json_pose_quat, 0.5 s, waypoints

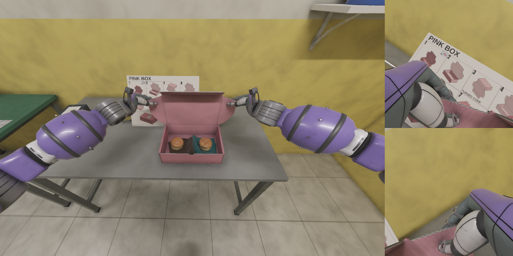R 654 -184 234, 56 64 -52, 75 -66 0, 10, tips 15 33 125, 21 58 126, 4 58 126, -13 68 121. L 661 186 233, 54 -67 -52, -78 -63 0, 13, tips 15 -31 125, 21 -58 126, 4 -59 126, -13 -66 122. Base. Head 0 45. Camera 138 0 580, 71 0 -71, 0 -100 0
{"right": {"position": [0.654, -0.184, 0.234], "rotation": [0.204, -0.794, -0.359, -0.445], "gripper": 0.010, "thumb": [0.015, 0.033, 0.125], "index": [0.021, 0.058, 0.126], "middle": [0.004, 0.058, 0.126], "ring": [-0.013, 0.068, 0.121]}, "left": {"position": [0.661, 0.186, 0.233], "rotation": [0.212, 0.786, -0.375, 0.443], "gripper": 0.013, "thumb": [0.015, -0.031, 0.125], "index": [0.021, -0.058, 0.126], "middle": [0.004, -0.059, 0.126], "ring": [-0.013, -0.066, 0.122]}, "base": [0.000, 0.000, 0.000], "head": [-0.002, 0.784]}

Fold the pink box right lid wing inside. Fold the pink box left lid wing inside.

{"right": {"position": [0.654, -0.185, 0.234], "rotation": [0.204, -0.795, -0.359, -0.445], "gripper": 0.000, "thumb": [0.016, 0.048, 0.120], "index": [0.021, 0.050, 0.123], "middle": [0.004, 0.054, 0.124], "ring": [-0.013, 0.067, 0.121]}, "left": {"gripper": 0.002, "thumb": [0.016, -0.038, 0.122], "index": [0.021, -0.051, 0.124], "middle": [0.004, -0.055, 0.124]}}
